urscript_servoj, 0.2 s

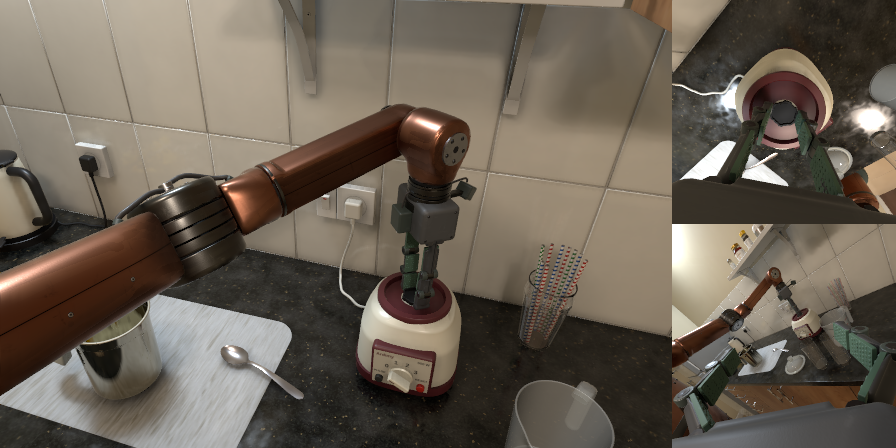R joints 14 41 -7 113 -67 55 -35, 475 -97 340, 26 96 -7, 89 -27 -36, 138. L joints 59 54 -27 43 -121 100 161, 667 502 173, 0 0 -100, -18 -98 0, 40. Torso joints 538. Camera 280 39 672, 38 75 -53, 89 -45 1
servoj([0.2364, 0.7109, -0.1163, 1.9728, -1.1742, 0.9662, -0.6184]) # right
rq_move(0) # right
servoj([1.0362, 0.9433, -0.4667, 0.7503, -2.1129, 1.7451, 2.8116]) # left
rq_move(181) # left
set_torso([0.538])

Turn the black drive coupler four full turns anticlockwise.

servoj([1.0372, 0.9424, -0.4672, 0.7477, -2.1134, 1.7444, 2.8105]) # left
rq_move(138) # left
